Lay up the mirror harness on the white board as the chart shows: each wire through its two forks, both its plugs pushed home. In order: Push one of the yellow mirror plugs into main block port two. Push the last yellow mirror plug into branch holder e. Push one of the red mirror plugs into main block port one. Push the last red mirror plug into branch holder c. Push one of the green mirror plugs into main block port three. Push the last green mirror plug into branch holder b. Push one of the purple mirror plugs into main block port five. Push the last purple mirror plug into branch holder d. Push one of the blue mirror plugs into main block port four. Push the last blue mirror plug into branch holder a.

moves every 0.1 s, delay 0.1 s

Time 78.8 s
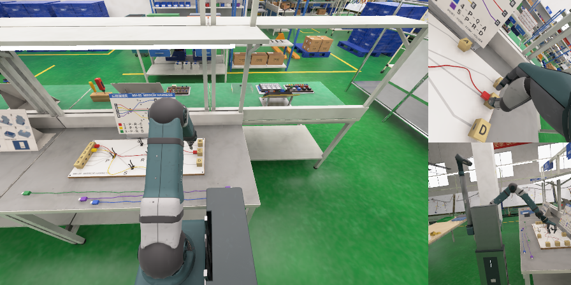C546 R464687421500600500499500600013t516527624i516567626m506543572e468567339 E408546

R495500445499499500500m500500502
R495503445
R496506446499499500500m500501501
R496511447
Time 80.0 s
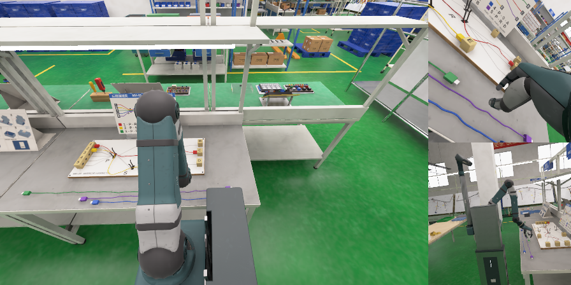C546 R460698366500600500496500600014t515527624i516567626m506544574e466557330 E408546

R500500500
hold
B502500500
B507500500
B512500500
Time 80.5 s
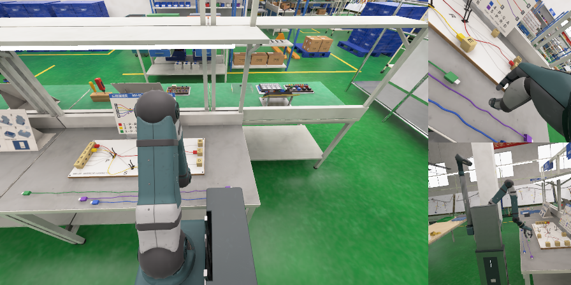C546 R460698366500600500496500600014t515527624i516567626m506544574e465557330 E408546

B518500500
B523500500
B528500500
B533500500
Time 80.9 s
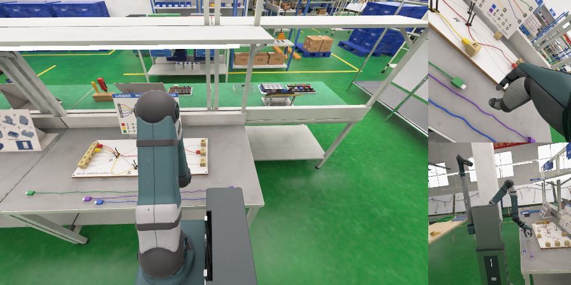C546 R460698366500600500496500600014t515527624i516567626m506544574e465557330 E408546

B538500500
B542500500
B546500500
B550500500
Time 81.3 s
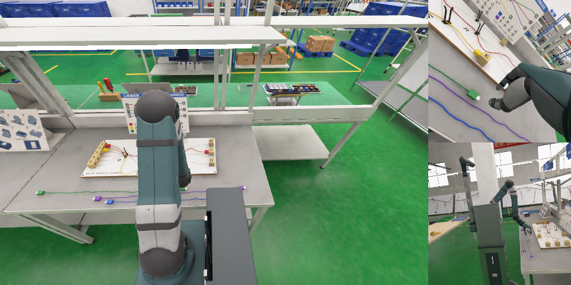C546 R460698366500600500496500600014t515527624i516567626m506544574e465557330 E408546

B555500500
B559500500
B562500500
B565500500
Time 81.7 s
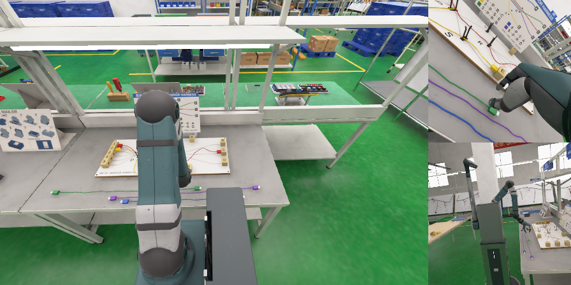C546 R460698366500600500496500600014t515527624i516567626m506544574e465557330 E408546

B568500500
B570500500
B572500500
B574500499
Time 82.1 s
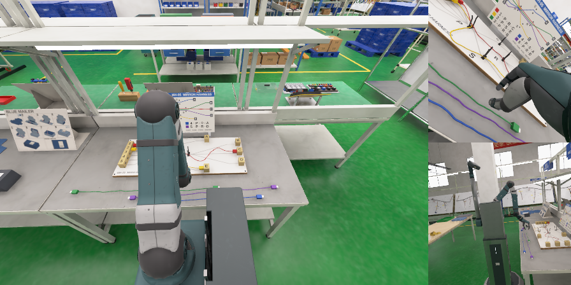C546 R460698366500600500496500600014t515527624i516567626m506544574e466557330 E408546

B576500499
B577500500
B578500500
B578500500
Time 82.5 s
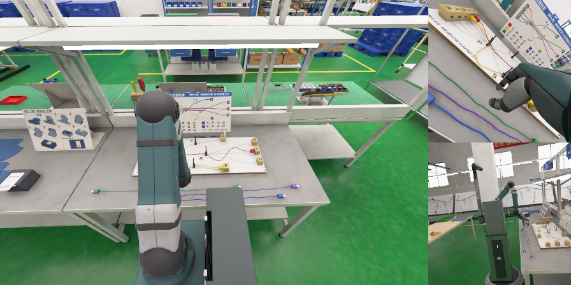C546 R460698366500600500496500600014t515527624i516567626m506544574e466557330 E408546

B577500500
B578500500
B577500500
B576500500
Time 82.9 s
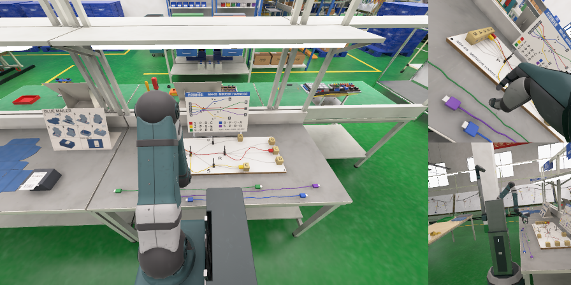C546 R460698366500600500496500600014t515527624i516567626m506544574e466557330 E408546

B574500500
B572500500
B570500500
B568500500
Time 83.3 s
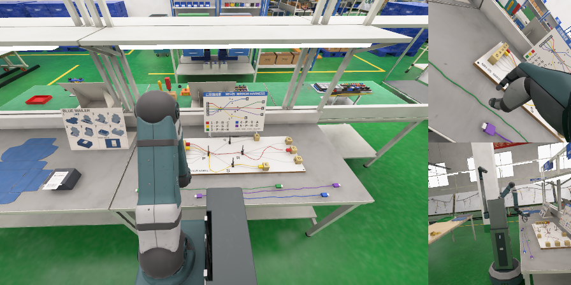C546 R460698366500600500496500600014t515527624i516567626m506544574e466557330 E408546

B565500500
B562500500
B558500500
B555500500
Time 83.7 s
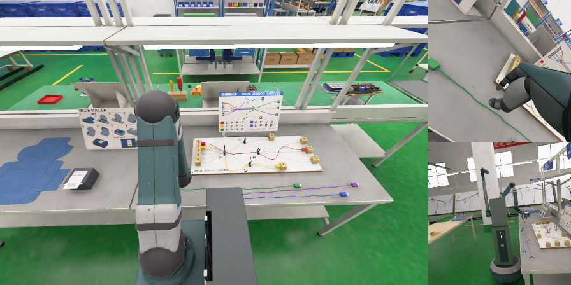C546 R461698366500600500496500600014t515527624i516567626m506544574e466557330 E408546

B551500500
B547500500
B542500500
B537500500
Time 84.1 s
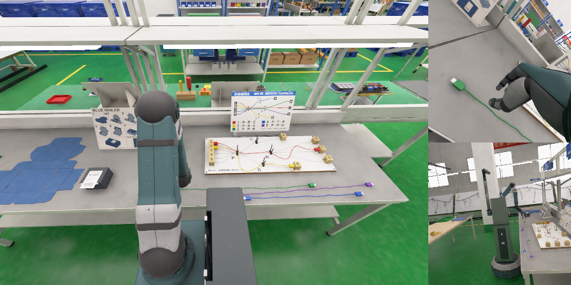C546 R461698366500600500496500600014t515527624i516567626m506544574e466557330 E408546

B532500500
B528500500
B523500500
B518500499
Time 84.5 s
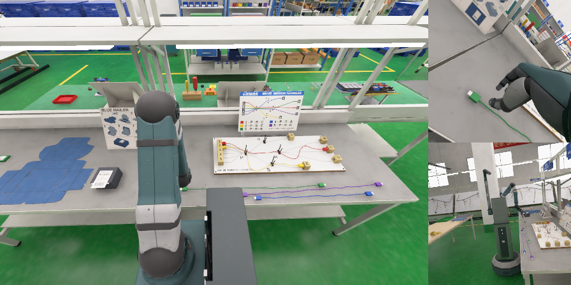C546 R461698366500600500496500600014t515527624i516567626m506544574e466557330 E408546

B512500500
B507500500
hold
hold
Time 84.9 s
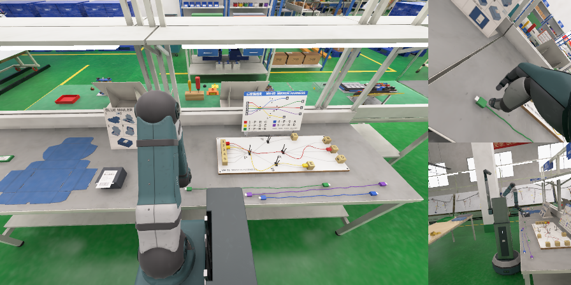C546 R461698366500600500496500600014t515527624i516567626m506544574e466557330 E408546

hold
R503511500t500497500i500503500
R505523501500500499500
R507531502
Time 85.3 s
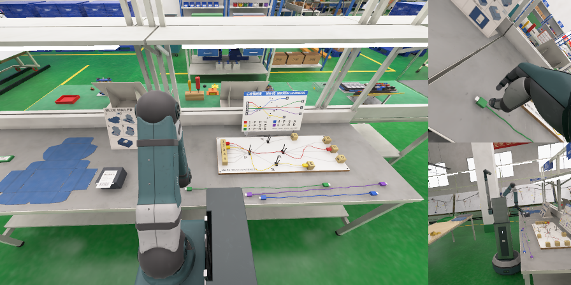C546 R461699366500600500496500600015t515526624i516568626m506544574e466559332 E408546

R507534501500501499500
R506532500
R503528500
R501521500
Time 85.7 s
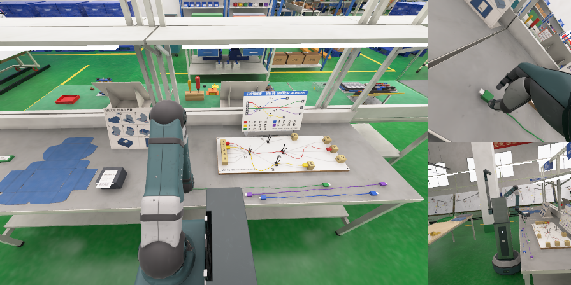C546 R463713366501600499497501600018t515524624i516570626m506544574e467572342 E408546

R500515499
R501508499
hold
hold
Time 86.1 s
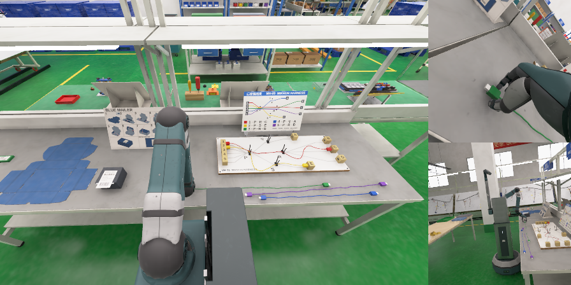C546 R464720366502600499497501600018t515524624i516570626m506544574e467579346 E408546

hold
Rt500505500i499495500
hold
Ri500494500
Rt500504500i501494500
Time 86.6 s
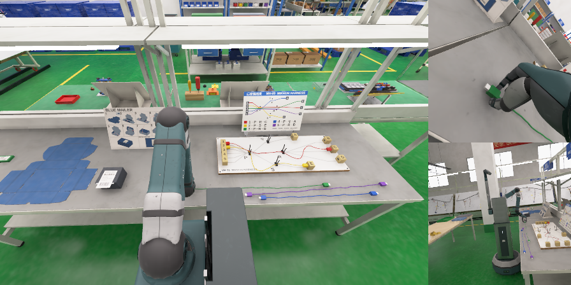C546 R464720366502600500497500600012t515528624i515566626m506544574e468579346 E408546

Ri501494500
Rt500499500i500498499
Rt501513496i502485495m500500499
Rt503528490i505473488m500500497
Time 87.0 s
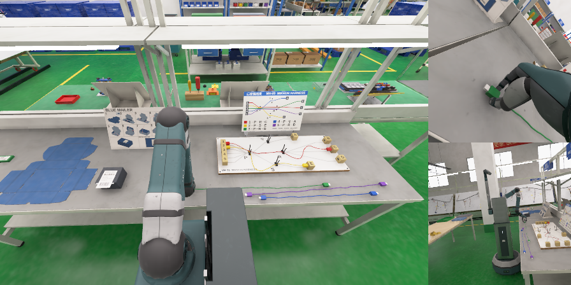C546 R464720366502600500497500600010t515528624i516562626m506544574e468579346 E408546

Rt505537483i507466482
Rt504536483m500500497
Rt504536483i507465482m500500497
Rm500500497
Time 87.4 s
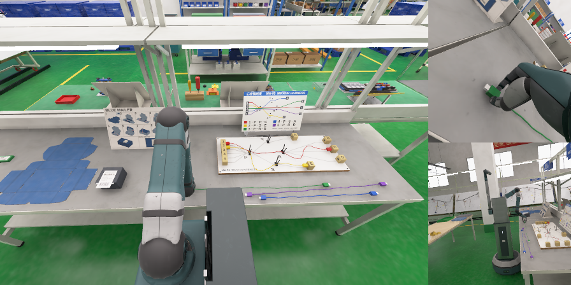C546 R464720366502600500497500600007t515531624i515561625m506544571e468579347 E408546

Ri507465481m500500497
hold
Rm500500497
R500492501
R500478502m500500497
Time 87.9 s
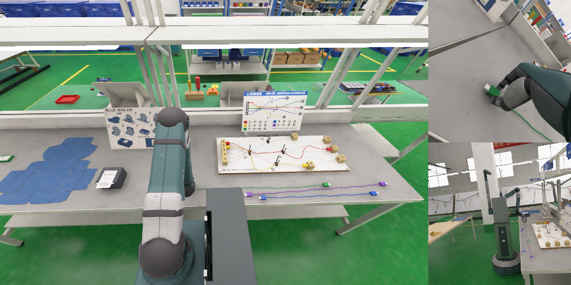C546 R464720366502600500497500600006t515531624i516561625m506544567e468579347 E408546

R499465508
R499458517
R499455527m500501498
R499454532500501501500
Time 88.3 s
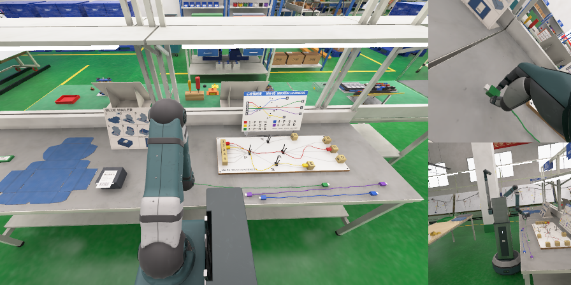C546 R464707370502600500497500600006t515531624i516561625m506544564e467566338 E408546

R499455532
R500457531
R500461529
R499467525500501501500
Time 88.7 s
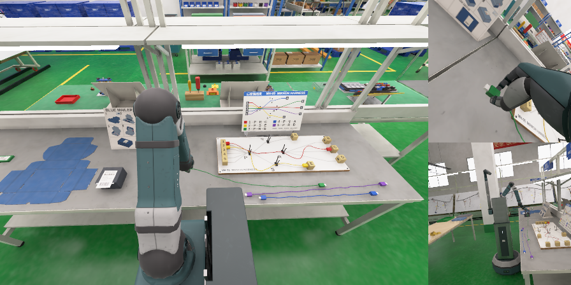C546 R463688383501600500498500600007t515531624i516561625m506545562e468553325 E408546

R499477517
R500490508500500500500
R500498502
hold
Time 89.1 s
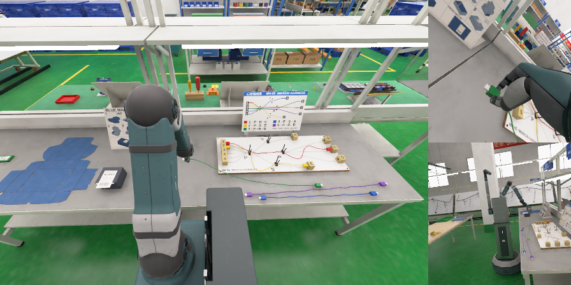C546 R463678390500600500499500600007t515531624i516561625m506545562e468549319 E408546

R500500500
hold
hold
hold
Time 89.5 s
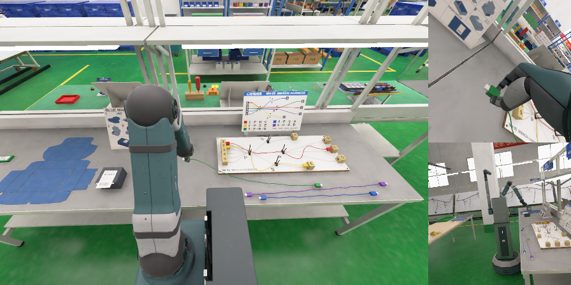C546 R463678391500600500498500600007t515531624i516561625m506545562e468549319 E408546

B493500500
B480500500
B466500500
B455500500
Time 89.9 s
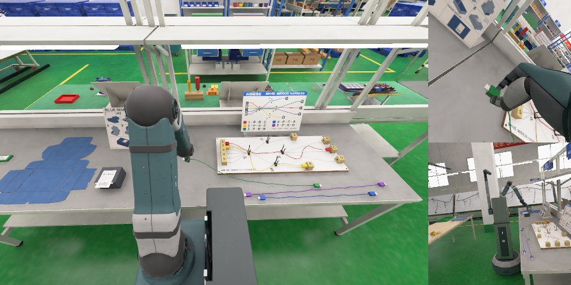C546 R464679391501600500498500600007t515531624i516561625m506545562e469549319 E408546

B446500500
B440500500
B436500500
Rt506535484 B435500500
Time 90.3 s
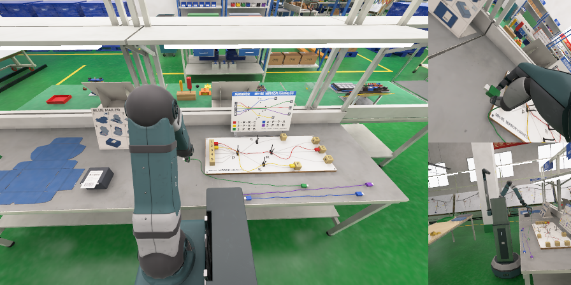C546 R463679391501600500498500600007t515531624i516561625m506545562e468549319 E408546

B437500501
B443500501
B451500500
B462500500
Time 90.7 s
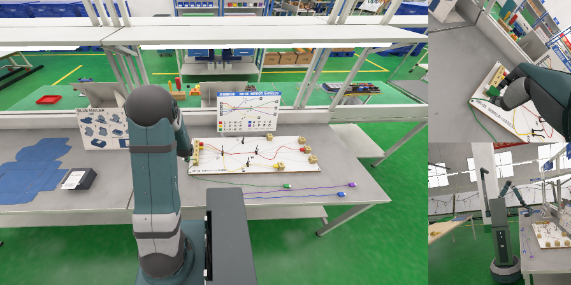C546 R463678391500600500498500600007t516531624i516561625m506545562e467549319 E408546

B474500500
B487500500
hold
hold
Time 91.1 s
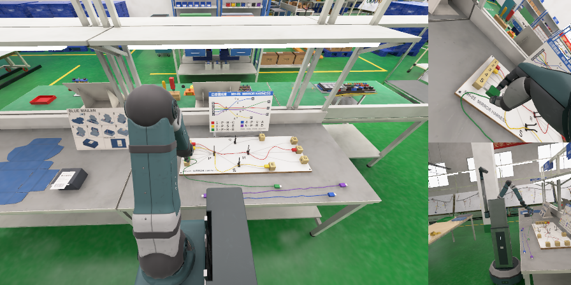C546 R463678391500600500498500600007t516531624i516561625m506545562e467549319 E408546

hold
hold
hold
hold
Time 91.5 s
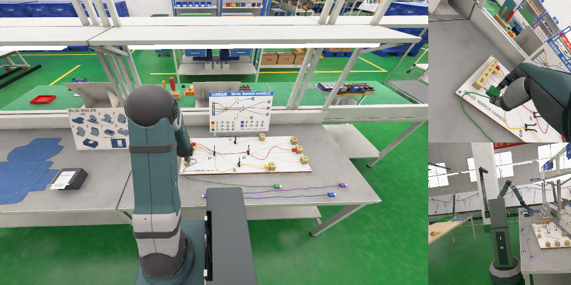C546 R463678391500600500498500600007t516531624i516561625m506545562e467549319 E408546

R512502507500503500500
R526504516500506500500
R538507523500508499500
R544508526500508499500
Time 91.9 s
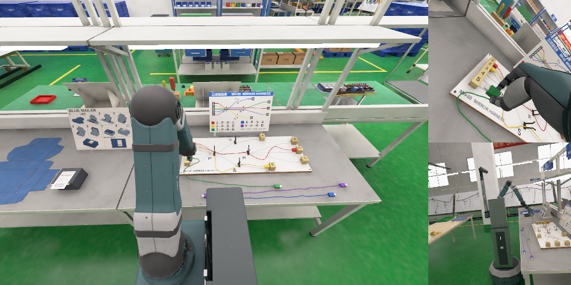C546 R468679394500600500502500600007t516531624i516561625m506545562e470550321 E408546

R548508528501509499500
R549507528501509499500
R550508528501508499500
R550508529500507499500
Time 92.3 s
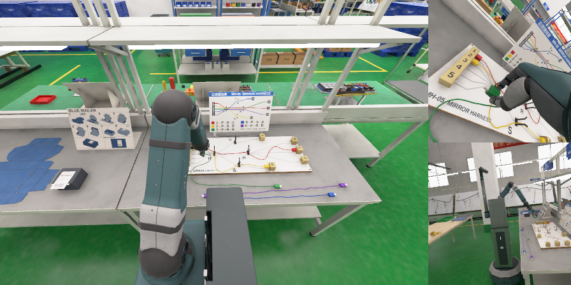C546 R486683405501600500515500599007t516531624i516561625m506545562e477556328 E408546

R549508530500507499500
R545509530501506499500
R534512533
R519514536
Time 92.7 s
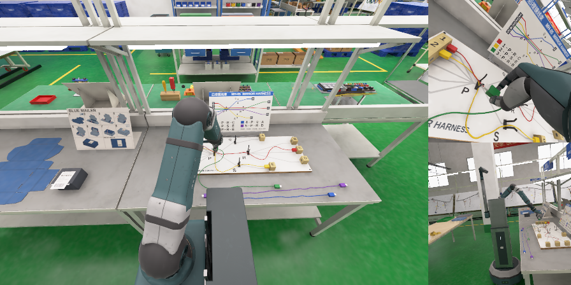C546 R506686418502600499525500597007t516531624i516561625m506545562e486566335 E408546

R496516535501497499500
R476517530501494499500
R461515519501492499500
R456514508501492500500
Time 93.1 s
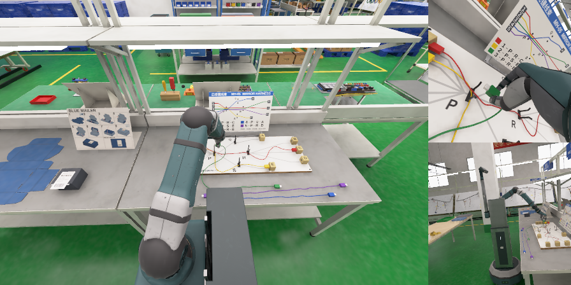C546 R506693432503600500522500598007t516531624i516561625m506545562e487577343 E408546

R462520501500494500500
R472526499500496500500
R479527499500497500500
R478522499501497500500
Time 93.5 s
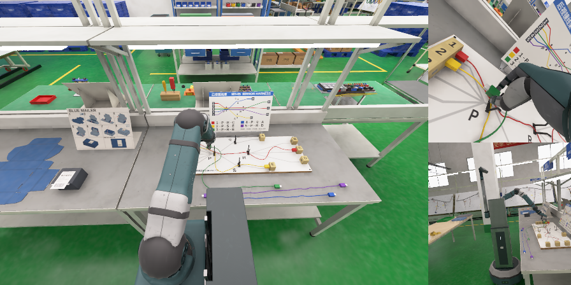C546 R491701434503600500513500599007t516531624i516561625m506545562e481583347 E408546

R469513498501495500500
R460506497500493500500
R460506498500493500500
R466510498500494500500
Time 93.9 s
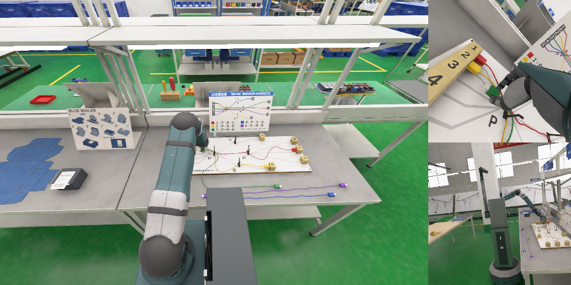C546 R479708433503600501505499600007t516531624i516561625m506545562e475586349 E408546

R475510499500496500500
R482506500500497500500
R489503499
hold
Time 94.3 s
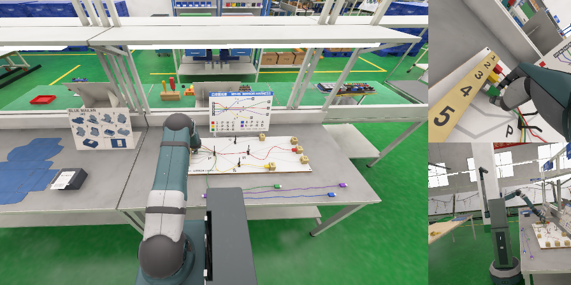C546 R468711432503600501499499600007t516531624i516561625m506545562e470588351 E408546

R499500500
hold
hold
R500500500
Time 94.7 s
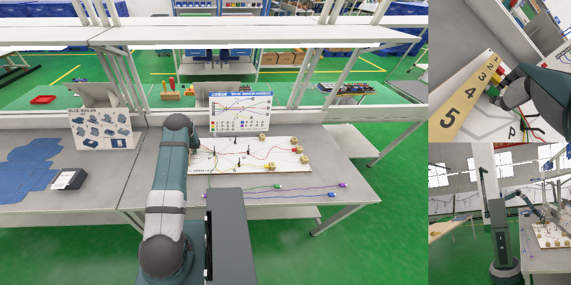C546 R467712432503600501498499600007t516531624i516561625m506545562e469588351 E408546

hold
R499500500500500500500
R497500500
R495500500500499500500
R495499500
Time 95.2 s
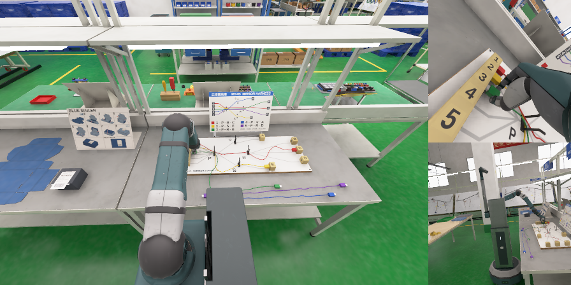C546 R467712432503600501498499600007t516531624i516561625m506545562e469588351 E408546

hold
R497500500
hold
hold
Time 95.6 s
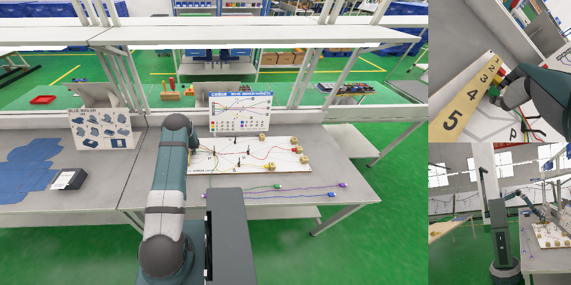C546 R466712433503600501497499600007t515531624i516561625m506545562e469588351 E408546

R496500498500499500500
R494501497
R492501496500499500500
R490502495500499500500
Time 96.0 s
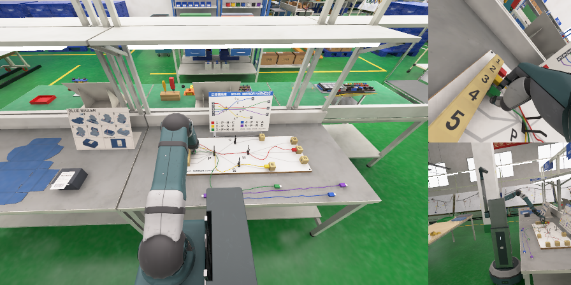C546 R465712432503600501497499600007t515531624i516561625m507545562e468588351 E408546

R489502495500498500500
R487502494
R486502494499498500500t505534484i508463480
R487502494499498500500
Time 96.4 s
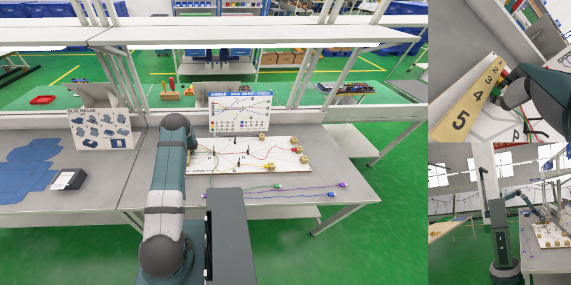C546 R463712431503600502495498600006t514533623i515563626m507545562e467588350 E408546

R489502494
R490502494
hold
hold
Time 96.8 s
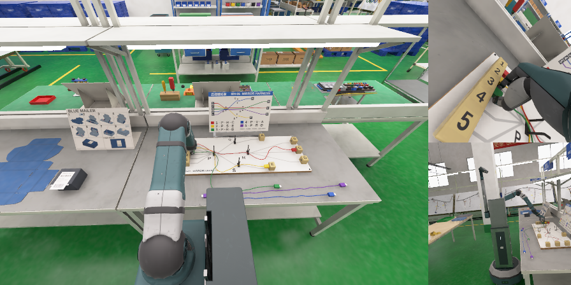C546 R461712431502600502495498600005t510535623i515565626m507545562e466588350 E408546

R497500499499500500500t507524490i506469487
R503499503499501500500t503509497i502489497
R503499504t500499500i500501500
R502499503t500498500i500504500
Rt500498499i500506500
